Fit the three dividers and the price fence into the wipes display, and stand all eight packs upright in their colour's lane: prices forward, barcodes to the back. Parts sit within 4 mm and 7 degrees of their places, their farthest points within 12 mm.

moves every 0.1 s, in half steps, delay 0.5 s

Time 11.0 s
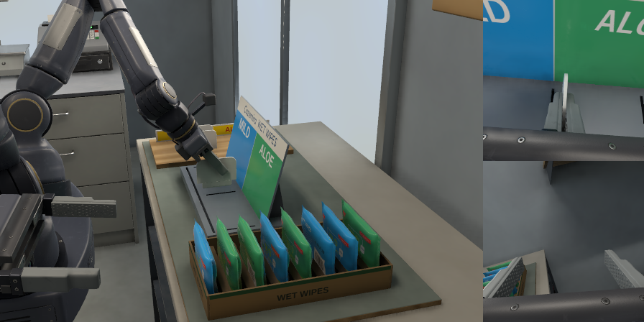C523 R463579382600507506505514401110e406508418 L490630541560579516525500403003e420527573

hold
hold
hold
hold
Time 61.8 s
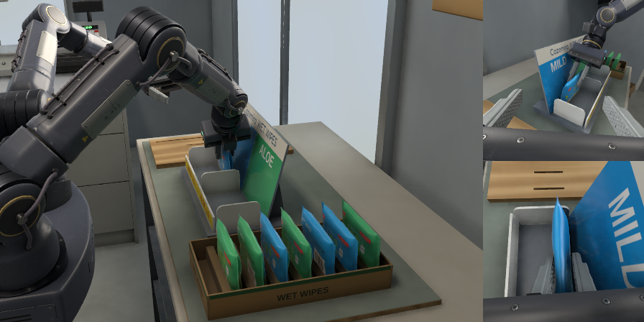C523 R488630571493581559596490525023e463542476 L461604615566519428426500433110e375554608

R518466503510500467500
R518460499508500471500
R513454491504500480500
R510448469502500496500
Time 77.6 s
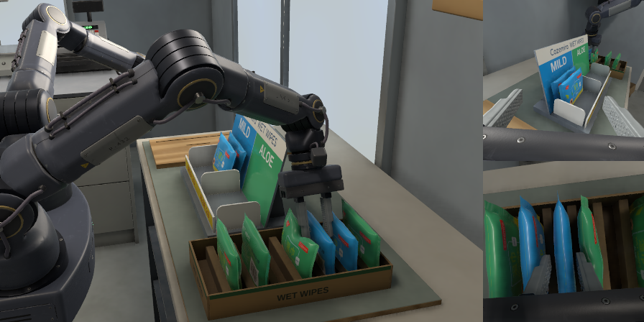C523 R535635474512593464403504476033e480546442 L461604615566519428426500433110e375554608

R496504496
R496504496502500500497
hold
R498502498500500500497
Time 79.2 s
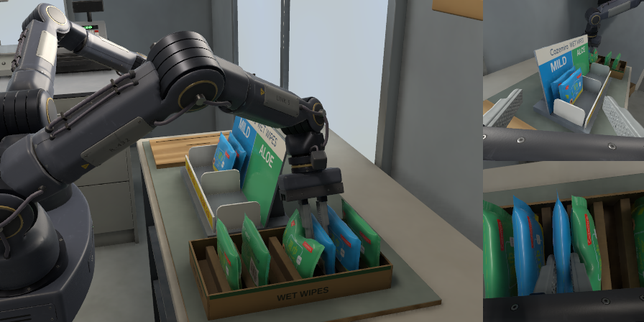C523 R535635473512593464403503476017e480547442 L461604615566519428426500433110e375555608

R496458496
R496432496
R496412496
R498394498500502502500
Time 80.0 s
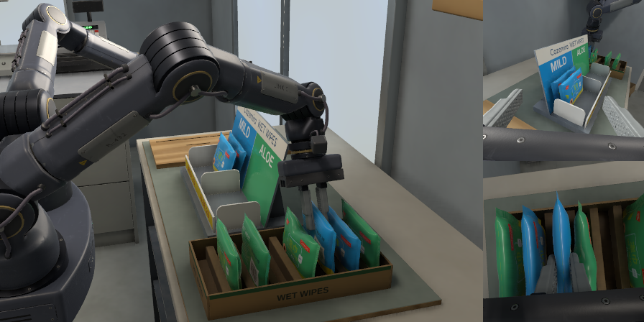C523 R534626473512593464403503476016e478543441 L461604615566519428426500433110e375555608

R438486499510564501500
R436494501512568499500
R436496503512570497500
R436496503510570497500
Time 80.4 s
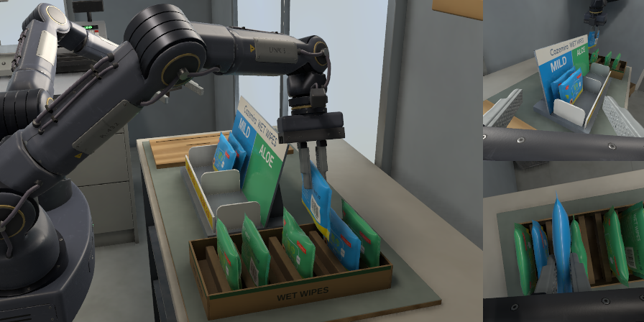C523 R531606473506593465401501487016e474537440 L461604615566519428426500433110e375554608

R438494503510568495500
R440494503510568493500
R438494505510570493500
R442494506508568493500
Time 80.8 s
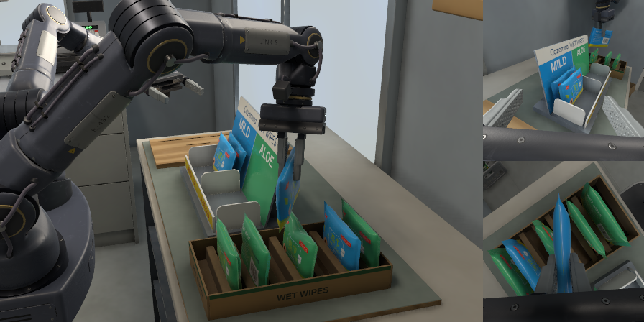C523 R519603474492596473405501532016e469532437 L461604615566519428426500433110e375554608

R445494512506570494500
R454496526502568496500
R461498539500570500500
R469500561500570504500e504500522
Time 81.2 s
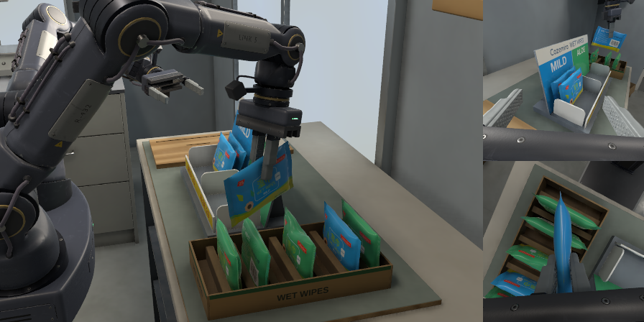C523 R506603475485598486432501573016e462526431 L461604615566519428426500433110e375555608

R476500574501570508500
R480502584503568510500
R485502587505568510500
R485502589505568510497
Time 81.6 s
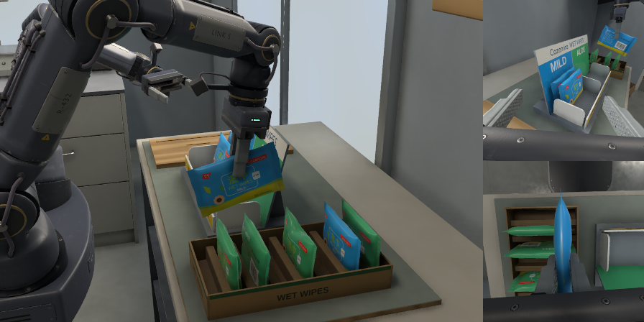C523 R496602480485599496475500597015e454520427 L461604615566519428426500433110e375555608

R485502593505570510500
R485502593507570510500
R487502593509570509500
R489500591511568507500
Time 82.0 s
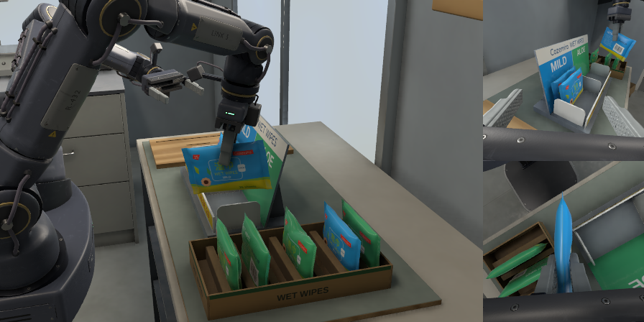C523 R491603496480598505524500597015e455520434 L461604615566519428426500433110e375555608

R489500593510566505500
R486500599508560503500
R482500604508550503500
R478500608506534502500
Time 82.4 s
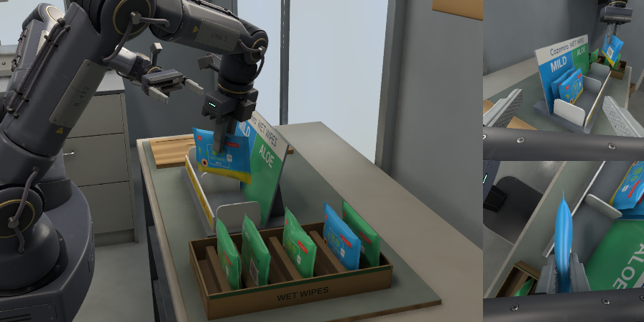C523 R488604515479596520568500574014e456522443 L461604615566519428426500433110e375554608

R476498606504518500500
R472498608502508500500
R472498600
R478498576
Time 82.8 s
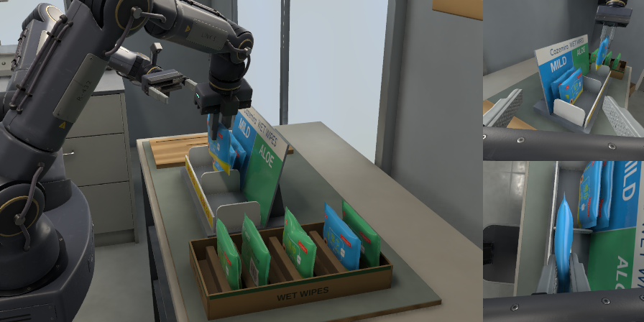C523 R486604536487594533593500537014e454522453 L461604615566519428426500433110e375554608

R484496553
R490496527
hold
hold
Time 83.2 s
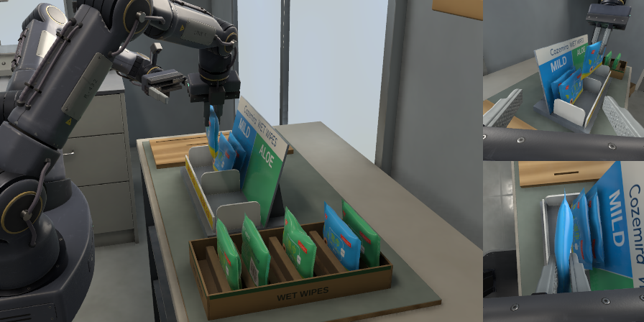C523 R481604559491593536597500525014e451526469 L461604615566519428426500433110e375554608

hold
hold
R498498498
hold
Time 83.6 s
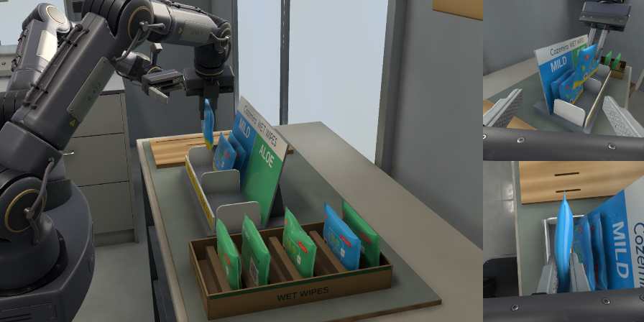C523 R478604569491593536597500525014e450532479 L461604615566519428426500433110e375554608

hold
hold
hold
R498516496500496500500e512510501
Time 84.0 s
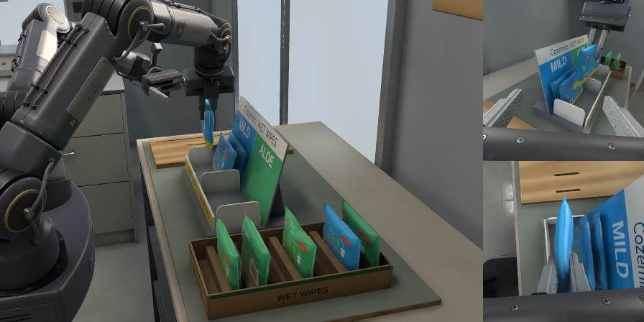C523 R478604569491593536597500525014e450532478 L461604615566519428426500433110e375554608

R496536496500492500500
R494562494500488500500
R490576495500486502500
R496576496500488504500
R506560500
R512548501500498502500
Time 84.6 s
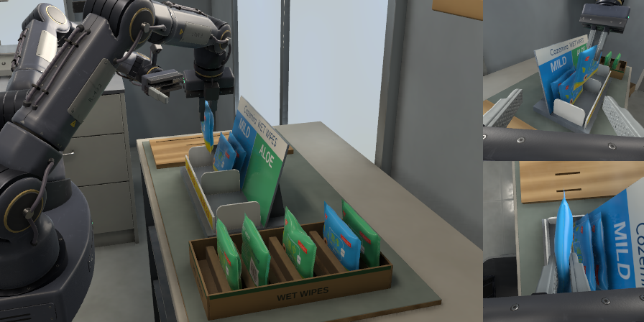C523 R478607569490593536596500527014e451532478 L461604615566519428426500433110e375554608

R512538501500500502500
R508532499
R502522498
R498512498500500500500
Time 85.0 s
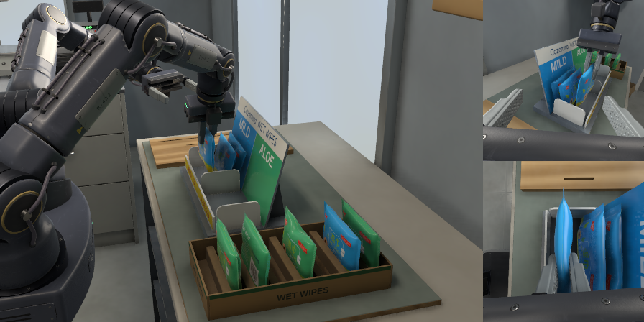C523 R477622568485593535594502535014e455538481 L461604615566519428426500433110e375554608

hold
hold
hold
R500500496500500500509
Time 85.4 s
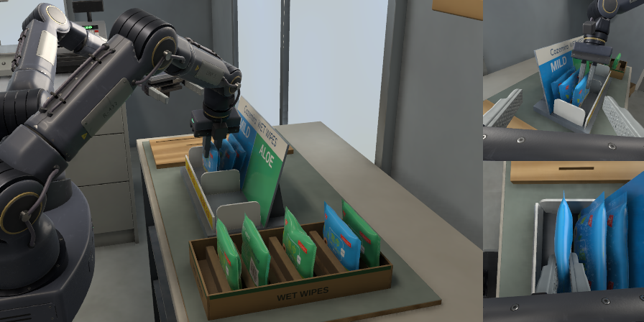C523 R480630569484592535594503535014e459543483 L461604615566519428426500433110e375554608

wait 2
R498498498
R500492500502502496500
R506484502505506488500
R510474501508510479500
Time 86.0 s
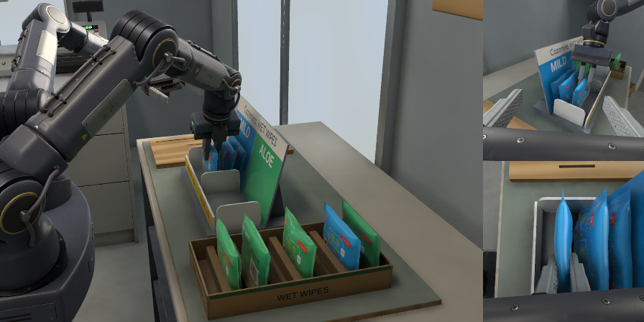C523 R480631569484592535594503535014e459544484 L461604615566519428426500433110e375554608

R514466501510512471500
R514456499508512473500
R510448495505510482500
R512446473504506494511
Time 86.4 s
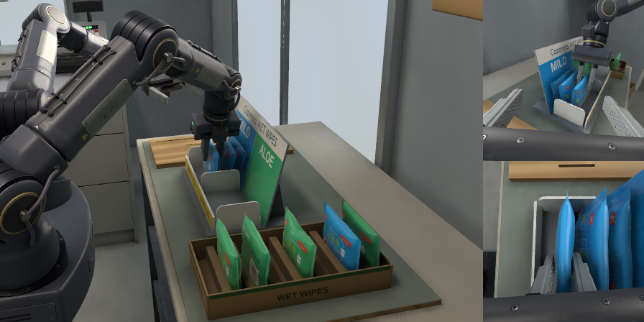C523 R480631569485592535594502535023e459544483 L461604615566519428426500433110e375554608

R515450441504502504500
R523462410505500510500
R522478396507498512500
R522492392507496512500e539482401
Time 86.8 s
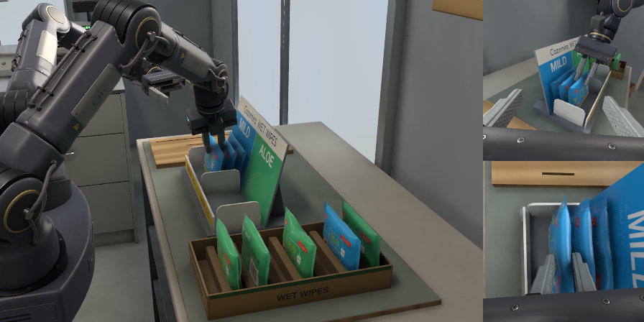C523 R483624570504591541595484527023e451535482 L461604615566519428426500433110e375554608

R525496386507498512500
R525498388507498510500
R525498388509498509500
R523496388509498511500
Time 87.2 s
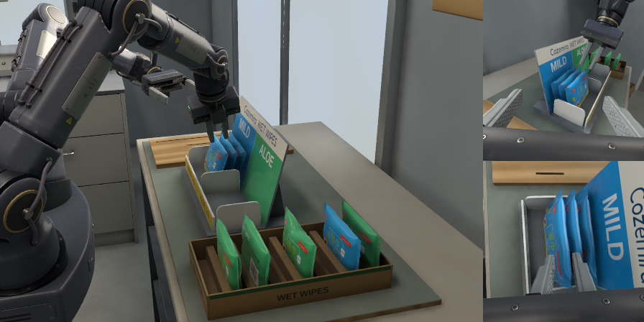C523 R486615559505590543596483524023e451527471 L461604615566519428426500433110e375554608

R524496390507500512500
R528496390507500510500
R532498389507500510500
R540500395507498510500
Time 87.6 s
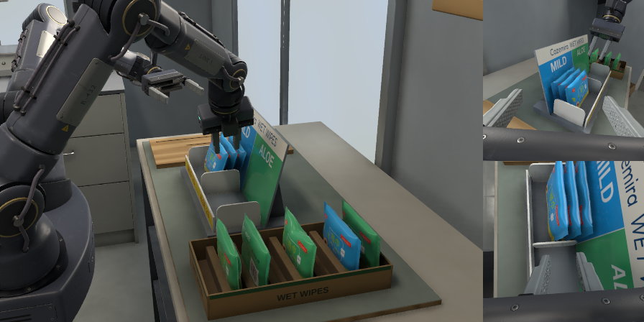C523 R492614537498588548596489525034e457524450 L461604615566519428426500433110e375554608

R555504404507498508500
R572508416504500504500e527530460
R587514427504500500500
R594516441502500498500
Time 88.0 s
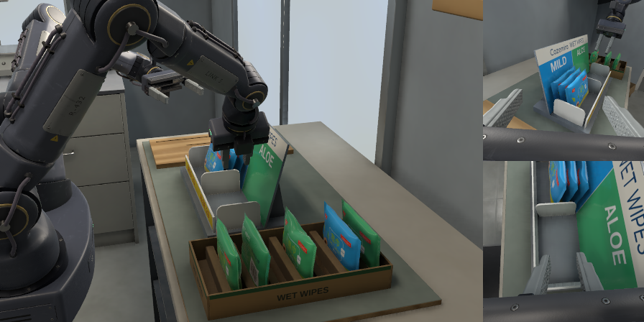C523 R497613514491584553597495525034e459523431 L461604615566519428426500433110e375555608

R600516448
R603516454500500496500
R601518458502500496500
R589516461502500496500
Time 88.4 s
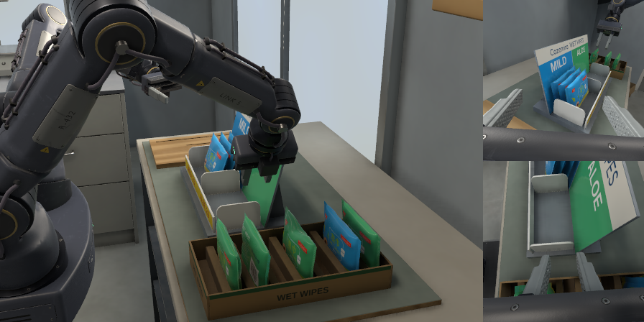C523 R508614494487581557597498525034e462527420 L461604615566519428426500433110e375555608

R566512469
R541506481500502496500
R517502491
hold
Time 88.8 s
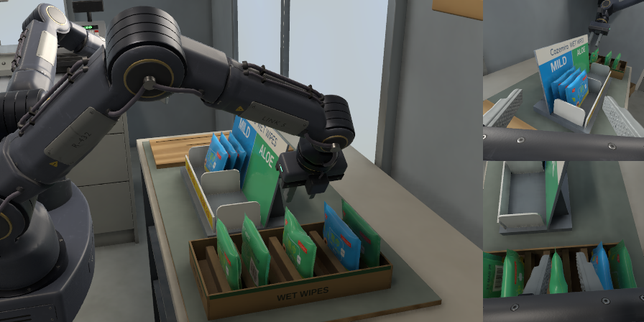C523 R529617483488581558597497525034e472537419 L461604615566519428426500432110e375555608

hold
R498498500
hold
hold
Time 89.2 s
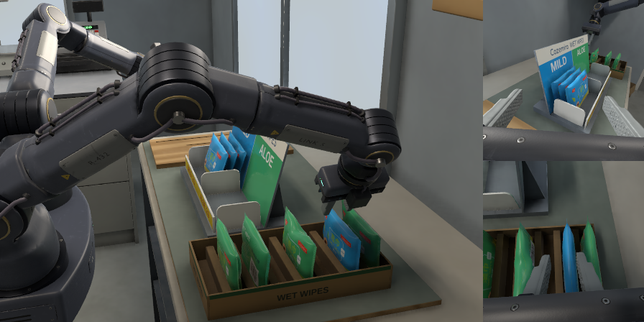C523 R544620477489581558597495525034e479547420 L461604615566519428426500433110e375555608

R498496500
hold
hold
hold
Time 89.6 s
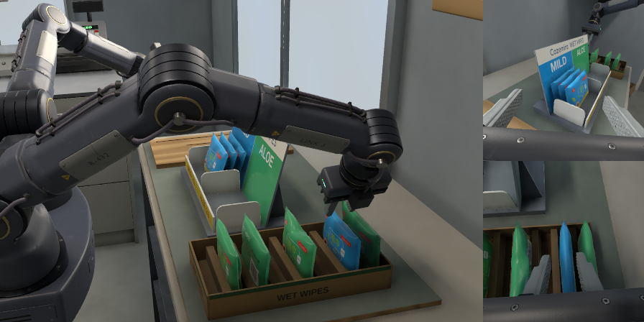C523 R544620477490581558597494525034e479547420 L461604615566519428426500433110e375555608

R502514496500500502497
R502532496
R502550496500500502500
R502556498500500502500
R500552498
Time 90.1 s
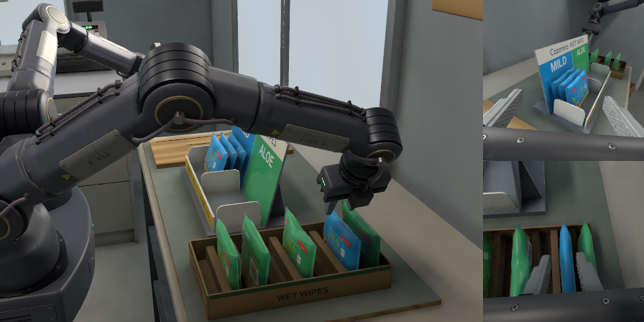C523 R544620477490581558597494525034e479547421 L461604615566519428426500433110e375555608

R500542498
R500520496
R500508496
hold
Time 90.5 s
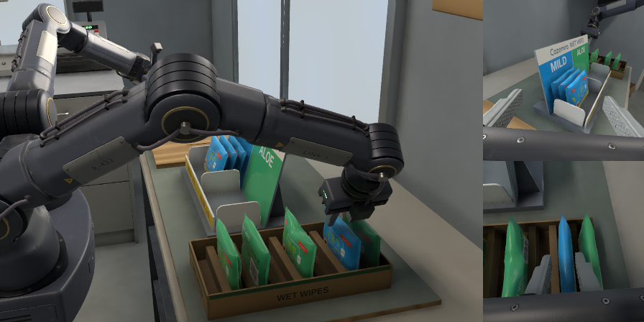C523 R545627477489581558597496525031e481550421 L461604615566519428426500433110e375555608

R498500498500500500497
hold
hold
R498498500500500500497
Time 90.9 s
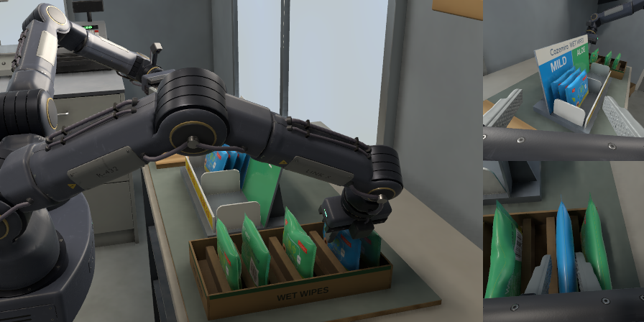C523 R545635477488581558597496525031e484555421 L461604615566519428426500433110e375555608

hold
R500498498500500500497
hold
R498500498502500500497
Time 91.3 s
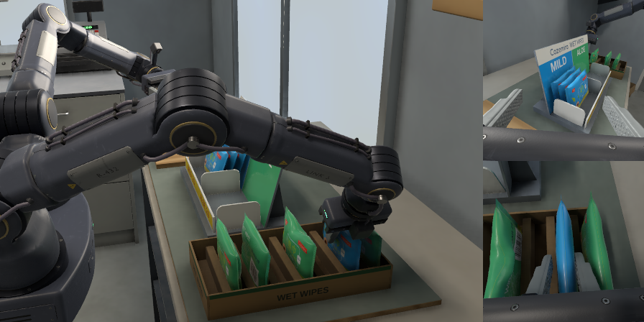C523 R545635477488581558597496525028e484555421 L461604615566519428426500433110e375555608

R498500498
R498498498500500498497
hold
R498498498500500500497
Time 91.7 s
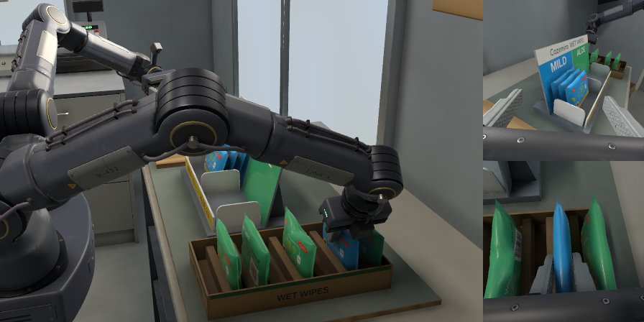C523 R545635477488581558597496525023e484555421 L461604615566519428426500433110e375555608

hold
hold
hold
hold
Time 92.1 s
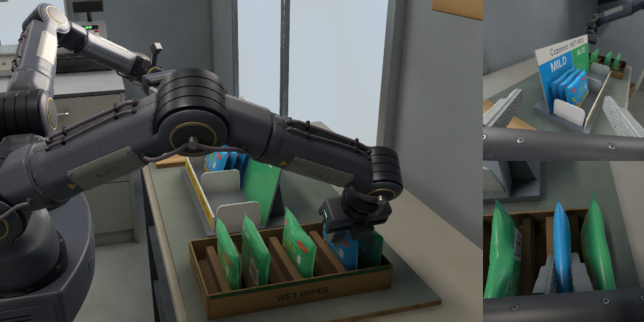C523 R545635477489581558597496525018e484555421 L461604615566519428426500433110e375555608

R500500498500500500497
R500498498
R498484498
R496466498
R496440498
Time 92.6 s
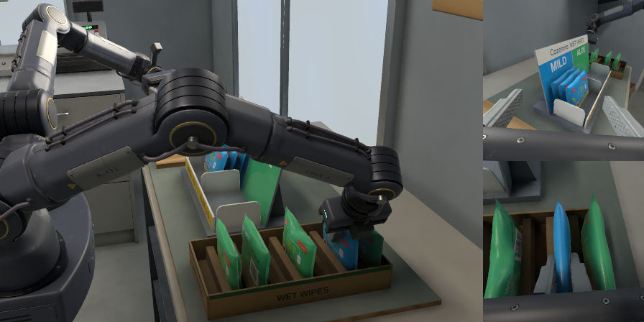C523 R545635477488581558597496525017e484555421 L461604615566519428426500433110e375555608

R496418496
R496400496500500502500
R492392499498500506500
R466406501498500506500
